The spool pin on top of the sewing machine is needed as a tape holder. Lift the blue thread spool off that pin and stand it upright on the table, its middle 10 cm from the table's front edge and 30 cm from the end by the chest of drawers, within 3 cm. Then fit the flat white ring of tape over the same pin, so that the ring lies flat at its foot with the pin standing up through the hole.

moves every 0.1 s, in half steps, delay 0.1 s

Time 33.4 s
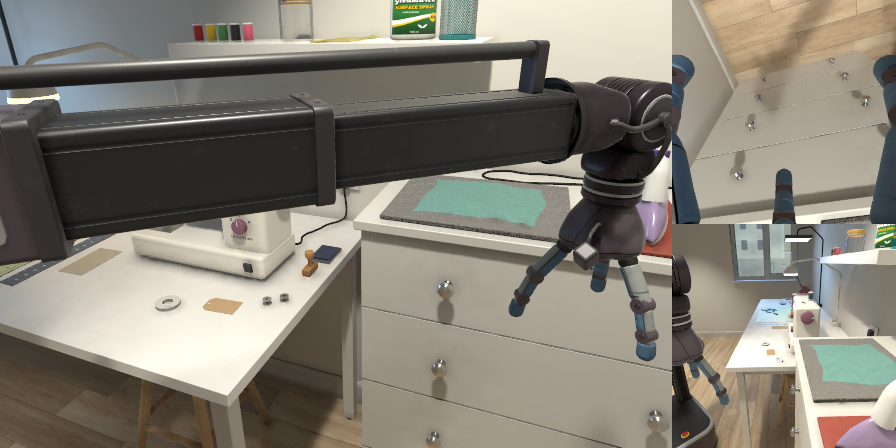C523 R578587375500600500463500593142t500418647i571541647m429541647e554525367

hold
R500494500
R500482500e500482500
R500466500e500468500
R500460500e500460500
R500466500e500466500
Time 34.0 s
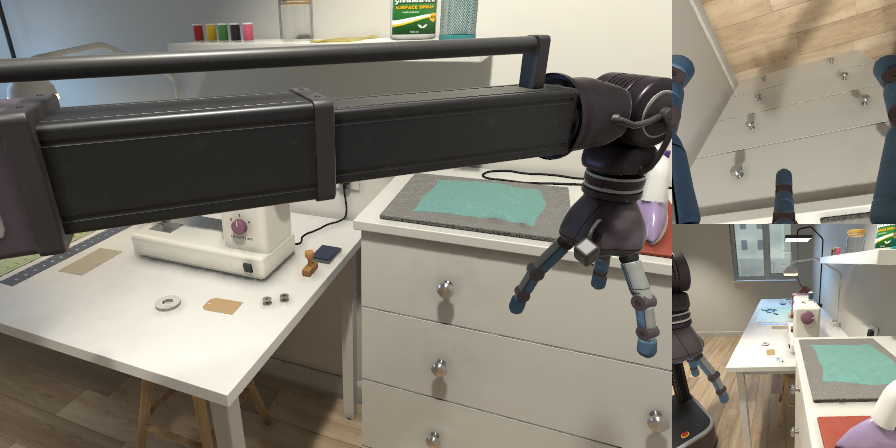C523 R578585375500600500462500593142t500418647i571541647m429541647e554523367

hold
hold
hold
hold
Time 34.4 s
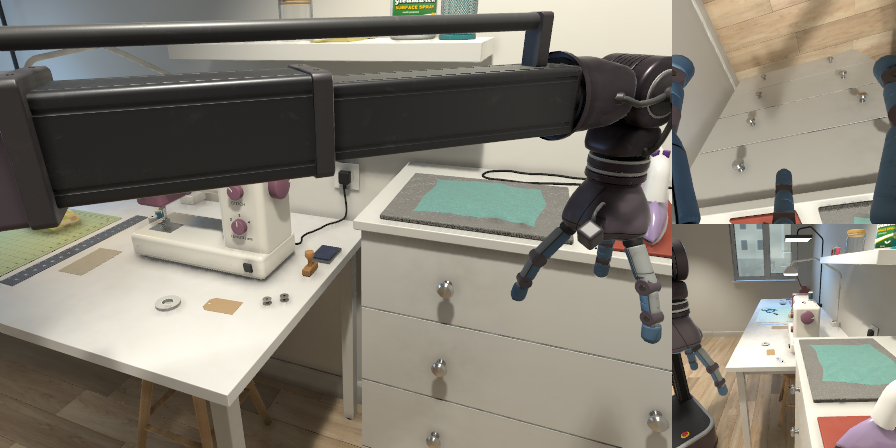C523 R578581375500600500462500593142t500418647i571541647m429541647e554519367

R491500523503498492500t500503500i497499500m503499500
R481498549506496483500t500509500i493496500m507496500
R466496585510494473500t500512500i490494500m510494500
R453490612514494466500t500510500i491494500m509494500
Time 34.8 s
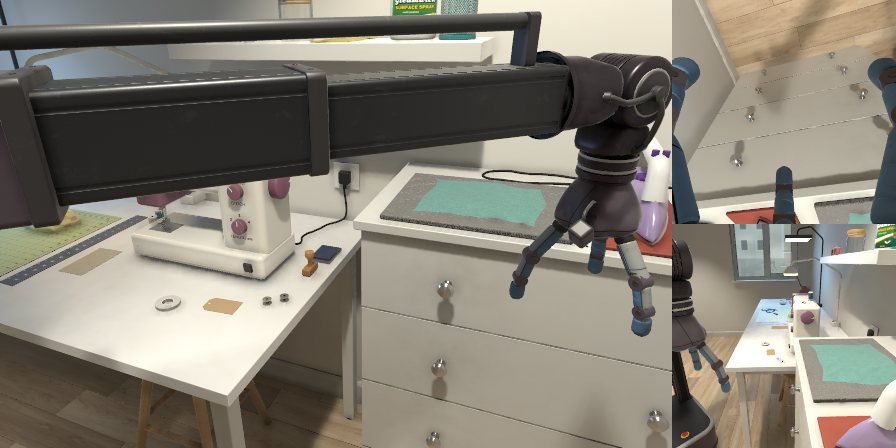C523 R577581379504600502461500592136t500424647i566538647m434538647e552519369

R443486630517492463500t500508500i491495500m509495500
R435482636520492463500t500506500i491495500m509495500
R429480636520490466500t500505500i491495500m509495500
R423478636520490469500t500505500i491495500m509495500
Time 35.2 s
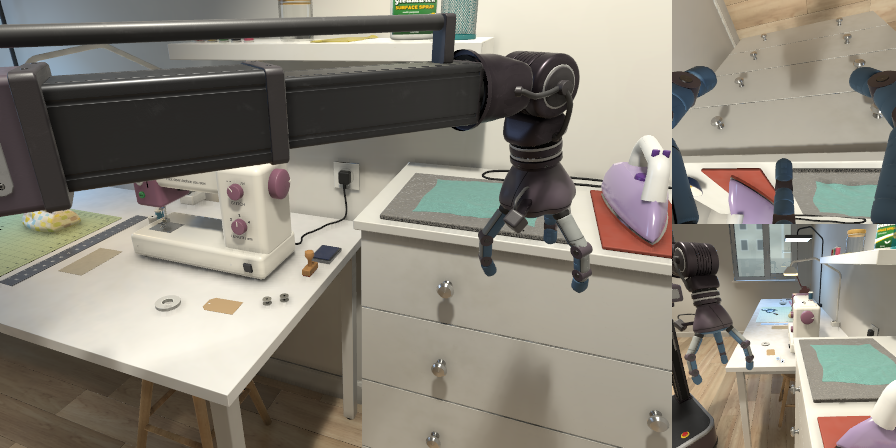C523 R569579398522597510458500591111t500435647i554531647m446531647e535519379

R419478631520490472500t500507500i491495500m509495500
R415476630521490476500t500508500i491495500m509495500
R411476626520490480500t500508500i490494500m510494500
R406476624520490483500t500508500i490494500m510494500
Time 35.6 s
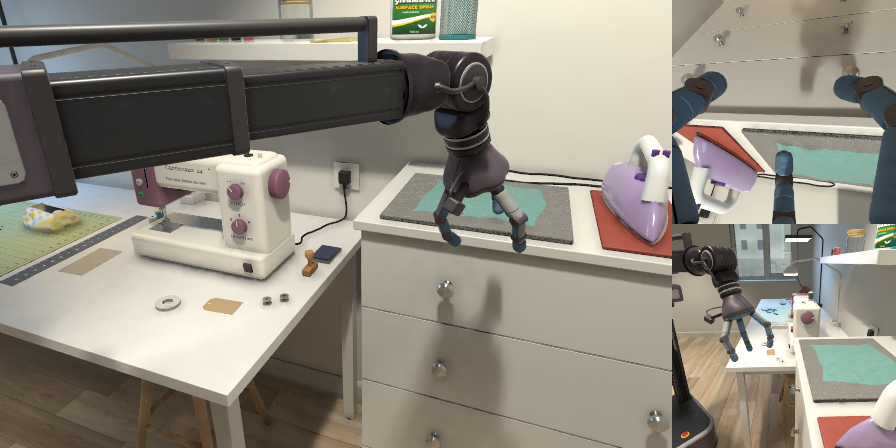C523 R557575418535591521453497588089t500443647i544525647m456525647e517519390

R402478620518490484500t500508500i490494500m510494500
R399478617518490487500t500508500i490494500m510494500
R395480613517488489500t500510500i495497500m505497500
R392482610517488492500t500512499i496498499m504498499
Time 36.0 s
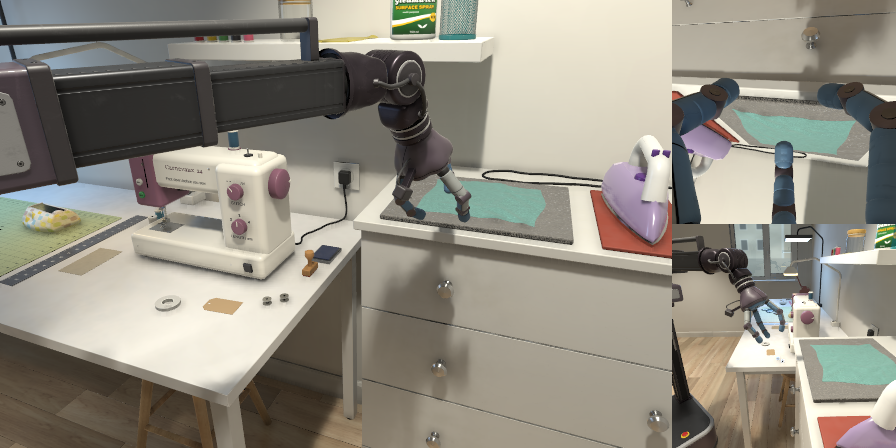C523 R543572436541586531448493585065t500453647i532519647m468519647e500519400

R389482607516488493500t500505499i498499499m502499499
R387484604517488494500t500508498i487493496m513493496
R382484600516488496500t500502500i499500500m501500500
R380486597514488497500t500504501
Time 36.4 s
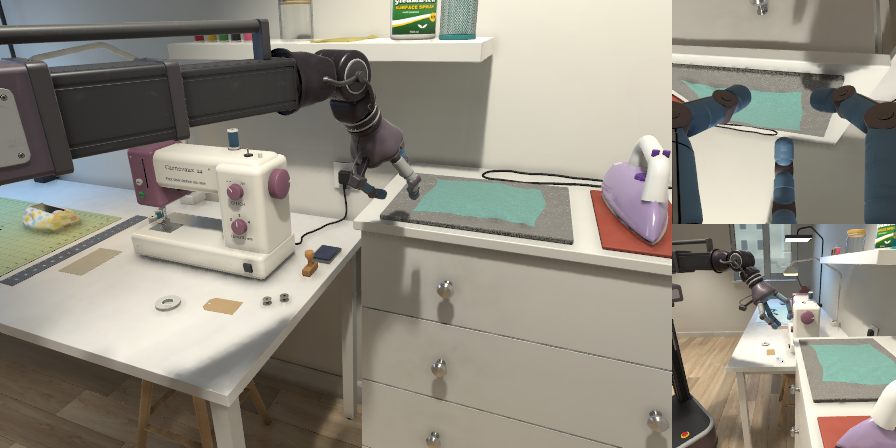C523 R526569452542581541443488581047t500464646i525515645m475515645e485519409

R377486594513488499500
R375486593514488500500i503501501m497501501
R375486590513488501500
R372486587513486501500
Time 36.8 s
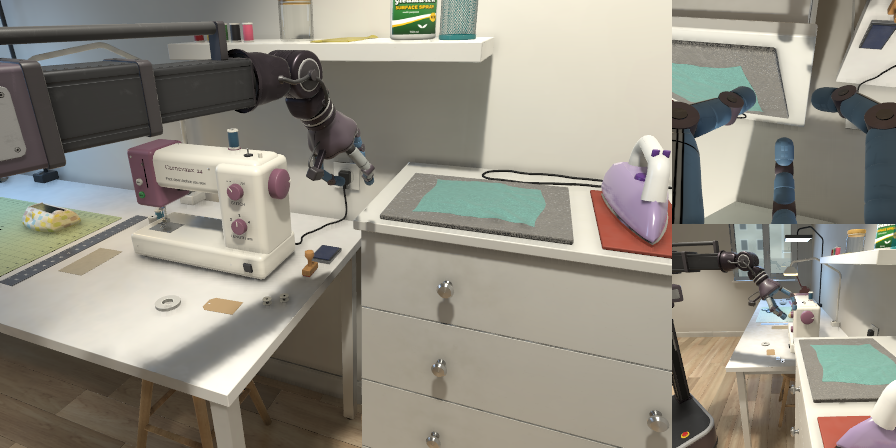C523 R508567467540578549438483577052t500466647i529517647m471517647e469519416

R371486586513486501500
R368488583511486503500
R370488582513486504500
R368488580513488504500
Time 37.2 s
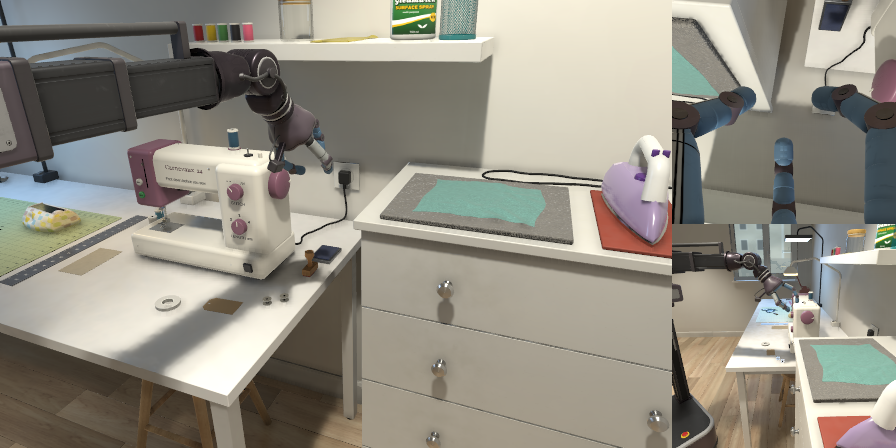C523 R488565480536575556433478571052t500466647i529517647m470517647e455519423

R367488579513486504500
R367488579511488506500
R367488579511486506500
R367490579511486506500
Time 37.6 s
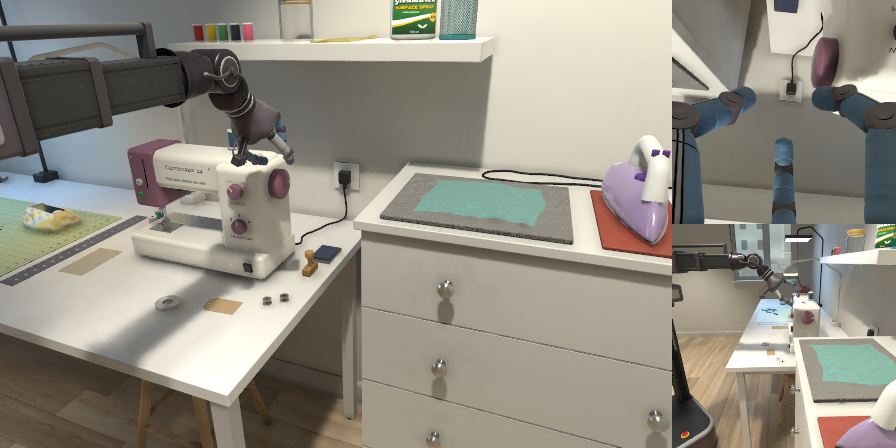C523 R468563492530572563430473565052t500466647i529517647m470517647e440519430

R367488579511486506500
R368488577511486506500
R378488573511488506500
R391490566508490506500
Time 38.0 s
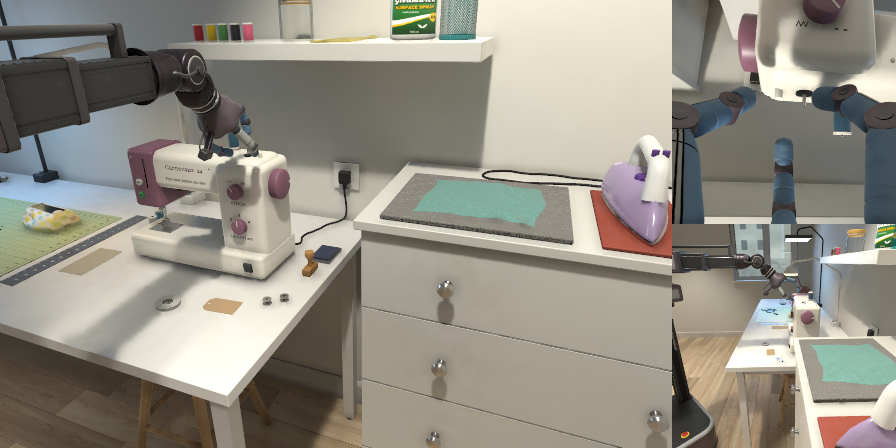C523 R448561503524569568426467559052t500466647i529517647m470517647e427519437

R411492555507490504500
R431494544506492503500
R455494528
hold
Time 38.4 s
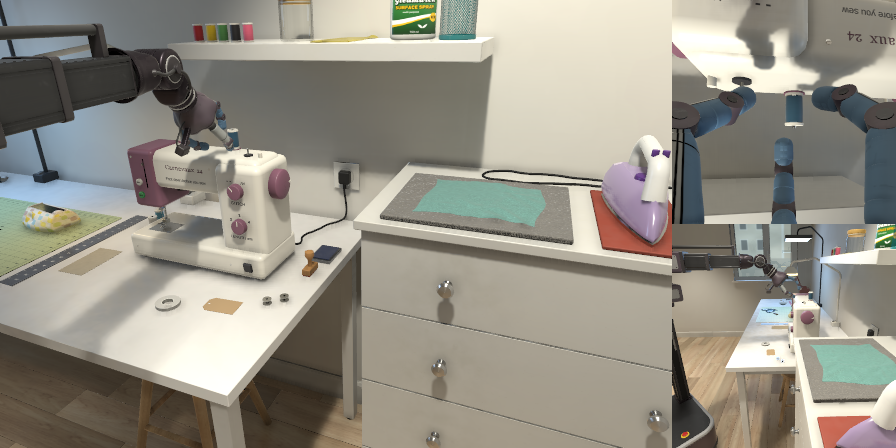C523 R434560512519567572424464554052t500466647i529517647m470517647e417519443

hold
R497500503501500501500
hold
R500500500
hold
R501494499
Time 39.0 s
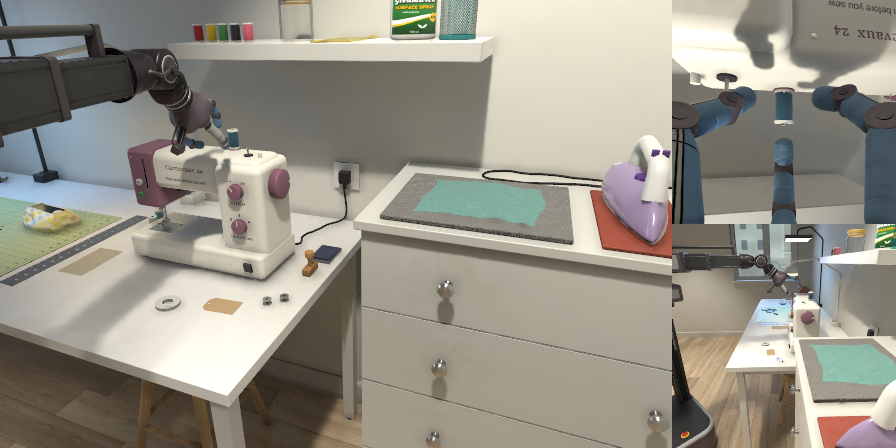C523 R432560513518566572424463553052t500466647i529517647m470517647e415519444

R500486500e501486499
R500482500e500482500
hold
hold
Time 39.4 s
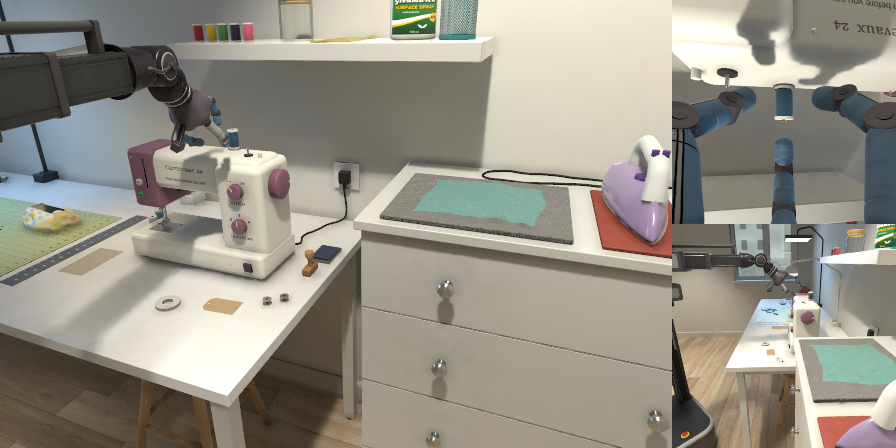C523 R432558513518566573424463553052t500466647i529517647m470517647e415518444

hold
hold
R504500516
R508500534
R517502559
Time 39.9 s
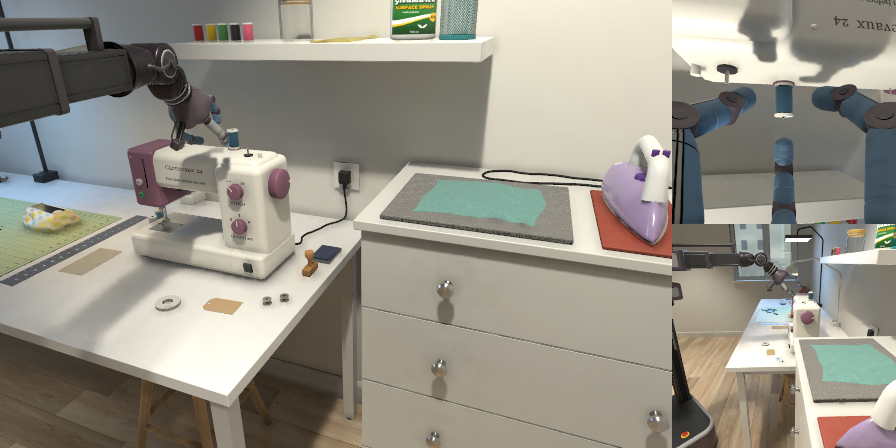C523 R432557514518566573424463553052t500466647i529517647m470517647e415517444

R521504581497500500500
R525510593493500501500
R525516596489500503500
R522524585484500504500
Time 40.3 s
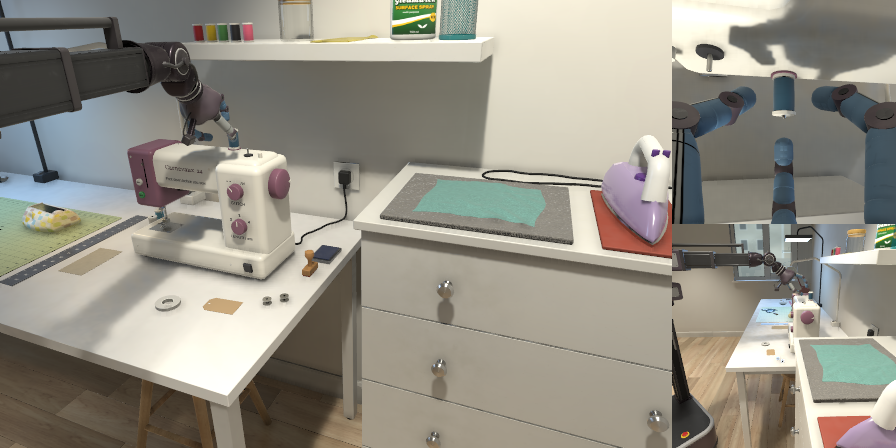C523 R435558525518568571424463554052t500466647i529517647m470517647e417517455

R518530567480500506500
R513530544479500507500
R508528525480500506500
R504522513484500504500
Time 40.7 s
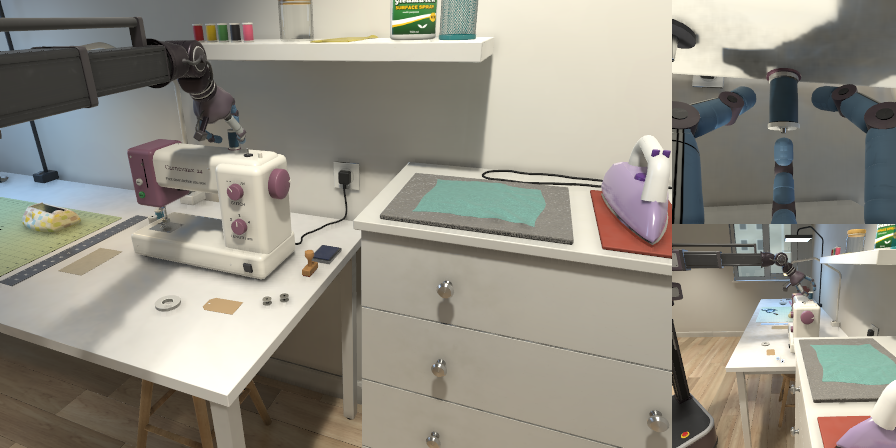C523 R438563535516575565425467557052t500466647i529517647m470517647e421517470

R501516507489498503500
hold
R500506503496500501500
R500502500
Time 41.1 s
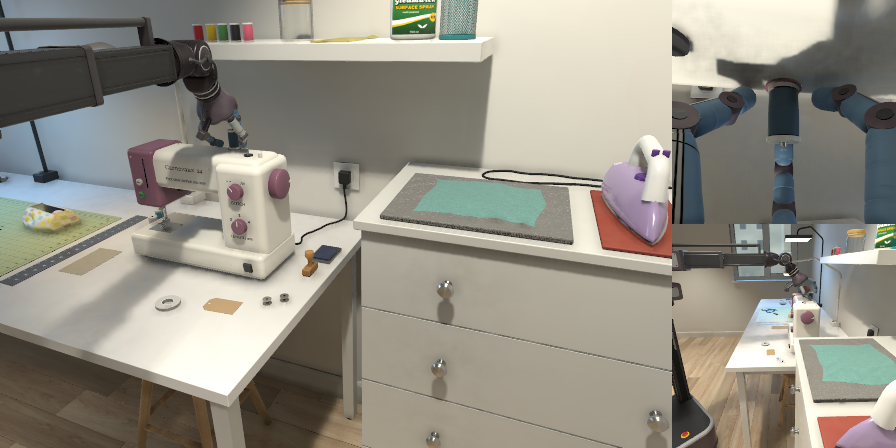C523 R438565536515579560425469559052t500466647i529517647m470517647e423517475

hold
hold
Rt500504500i497499500m503499500
Rt500509500i492496500m508496500
Rt500513500i489494500m511494500
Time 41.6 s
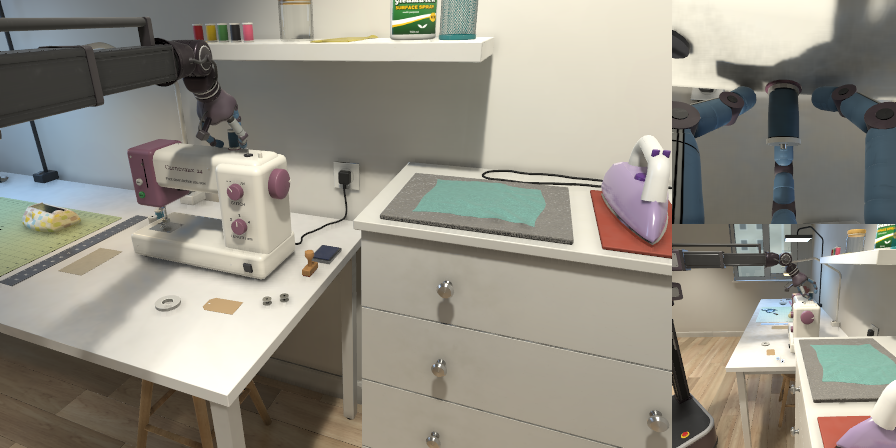C523 R438565536515579559426469559051t500467647i529517647m471517647e423517476

Rt500513500i489494500m511494500
Rt500503499i497498499m503498499
Rt500506498i493496497m507496497
Rt500506497i493495496m507496496
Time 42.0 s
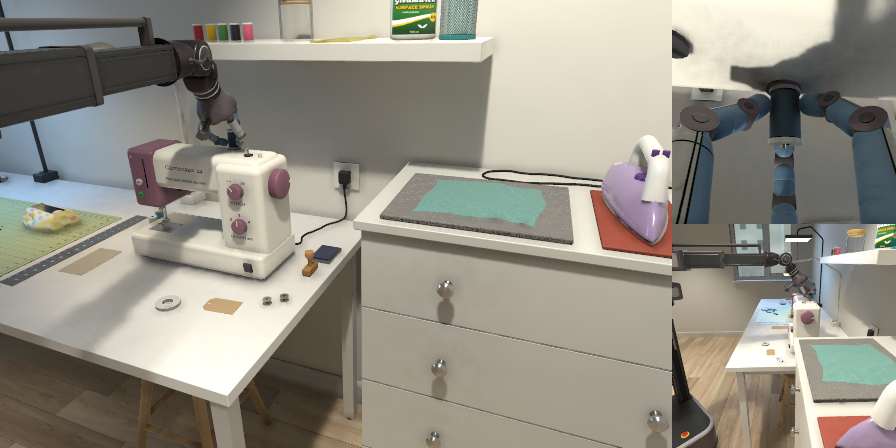C523 R438565536515579559426469559028t500479647i520512647m481512647e423517476

hold
Rm506497498
hold
Ri494496498
hold
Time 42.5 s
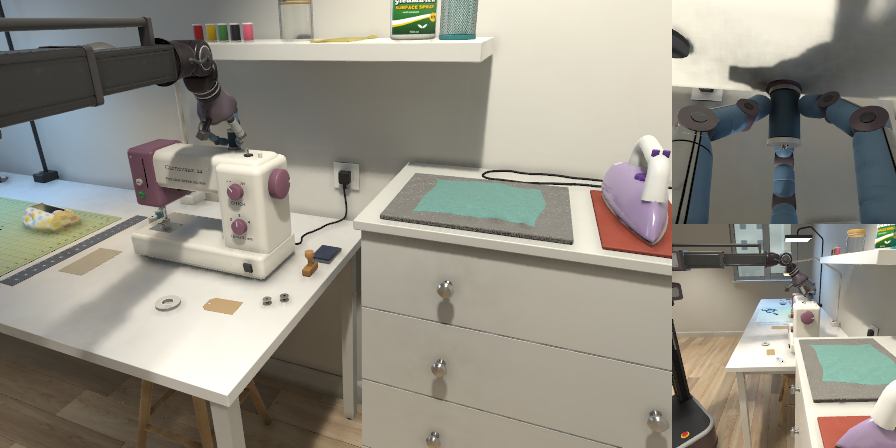C523 R438565536515579559426469560026t500480646i519511646m482511646e423517476

hold
R500496500
R500482500e500482500
R500464500e500464500
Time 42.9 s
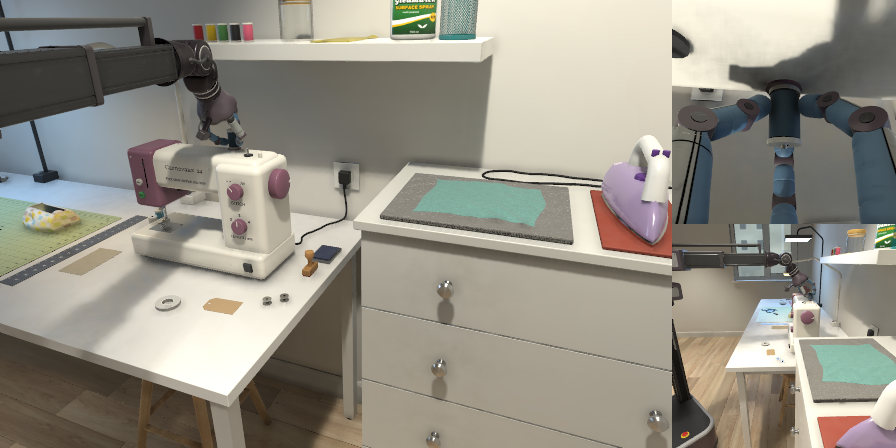C523 R438565536515579559426469560026t500480646i518511646m482511646e423517476

R500444500e499450496
R500430500e500440494
R500426500e499436493
R500432500e500436500
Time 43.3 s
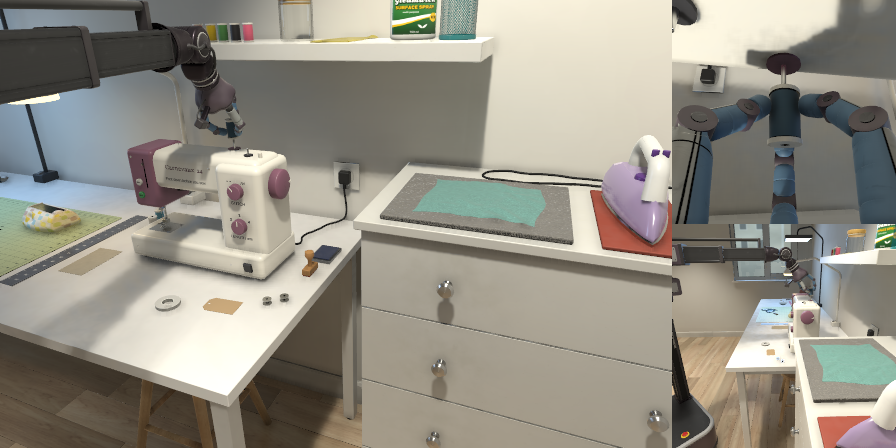C523 R438558536515579560426469559026t500480646i519511646m482511646e423511476

R500448500e500446503
R500468500
Ri494494497m503497499
hold
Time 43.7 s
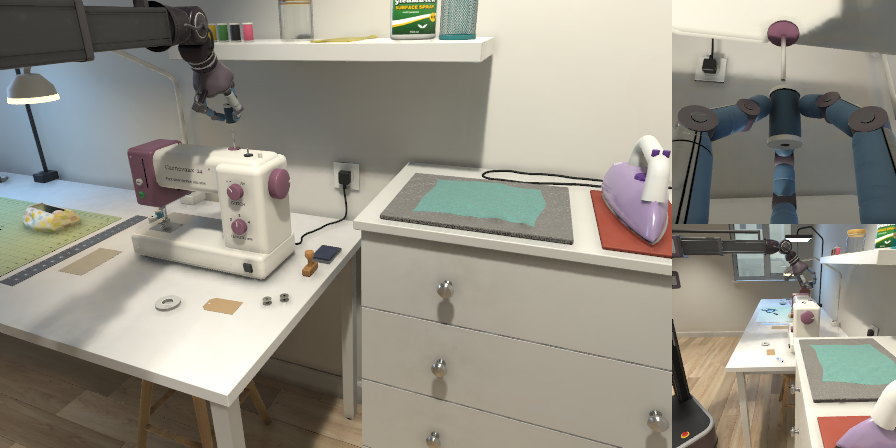C523 R438550536515579559426469559025t500480646i518511646m483510646e423502476

hold
R494498477
R487498453
R475500418500498500500
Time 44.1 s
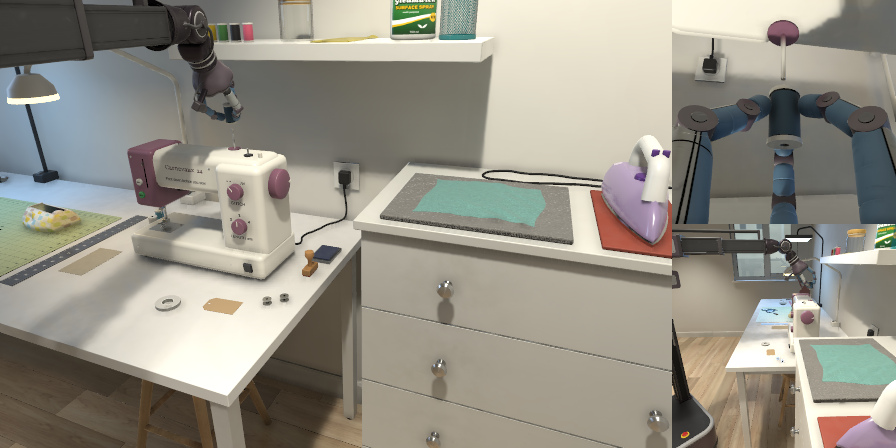C523 R437550535515579559426469559025t500480646i518511646m483510646e422501475

R465500394
R454502380497498500500
R447502373497498500500
R442504371496496501500i495493497m503498498
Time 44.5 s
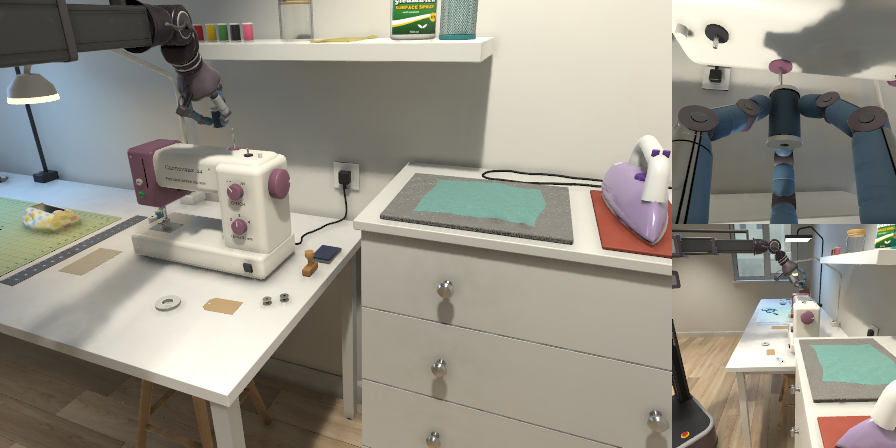C523 R432550520514579559425470559025t500480646i518511646m483510646e419501462

R438504373496496501500
R435506373493494501500
R432506375493494501500
R428508377493494501500
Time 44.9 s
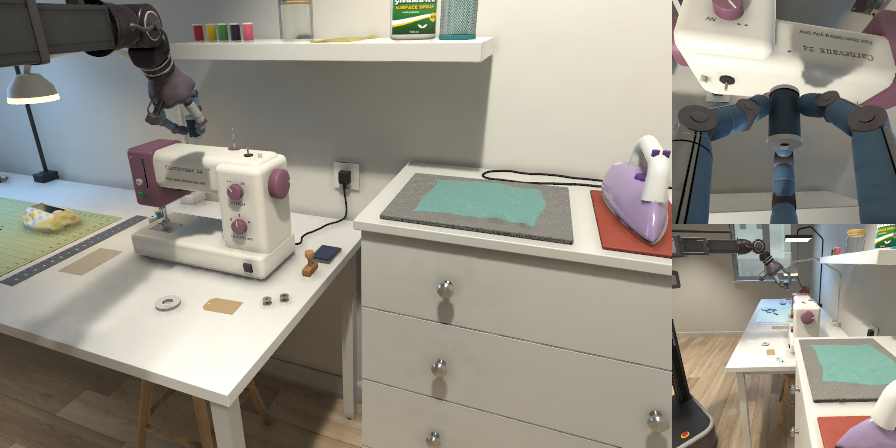C523 R423551501513581558424470558025t500480646i519510646m483510645e411501443

R425508380493492501500
R425510380493492501500
R424510381492490500500
R423512382490490501500m502499500
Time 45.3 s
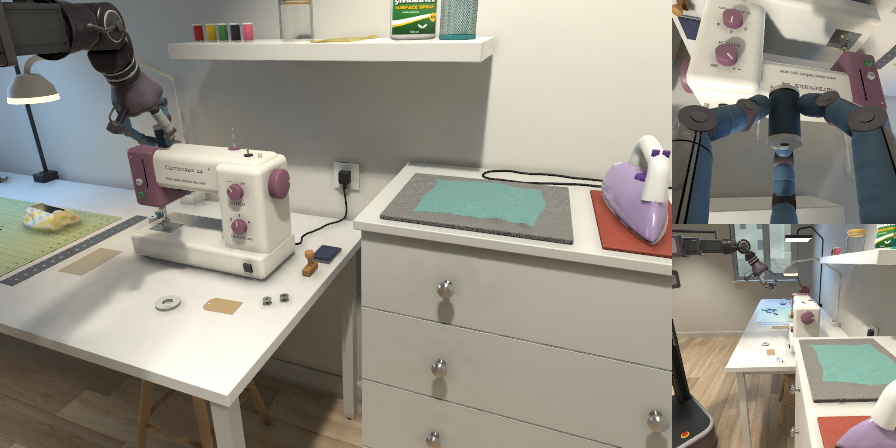C523 R412552483510583555422472556025t500480646i519510646m483510645e403501426

R424510384490490501500
R430510392490490501500
R437508402490490501500t500504498i495495497m501499499
R448508422492492500500i496496498m500499500
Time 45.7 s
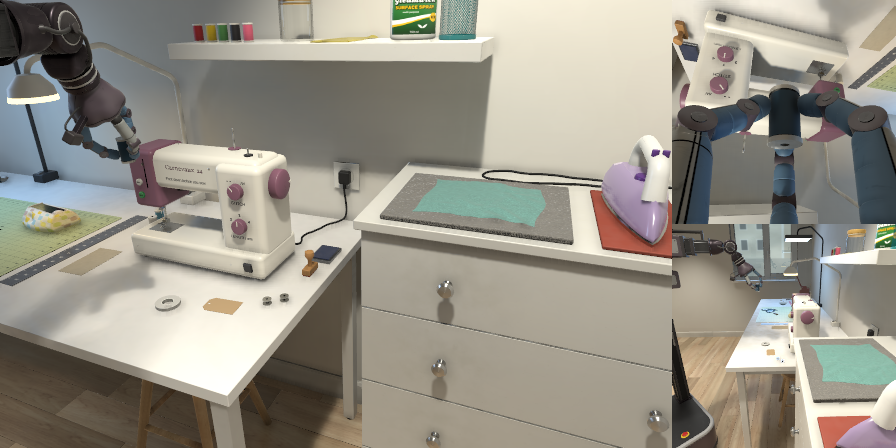C523 R401554466507585552419475553025t500480646i519510646m483510646e394501411

R459506439493494501500
R475504460
R486502477
hold
